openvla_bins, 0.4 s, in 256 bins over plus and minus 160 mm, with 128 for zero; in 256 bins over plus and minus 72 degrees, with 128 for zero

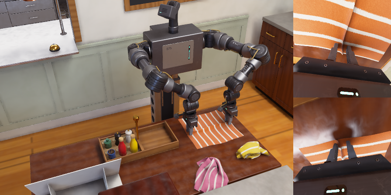R 264 211 1875, 4 82 57, -32 -53 78, 27. L 520 152 1939, 5 82 57, -32 -53 78, 27. Base. Camera 1272, -4 -82 -57

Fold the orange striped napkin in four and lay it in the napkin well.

128 128 128 128 128 128 49 128 128 128 128 128 128 50 128 128 128
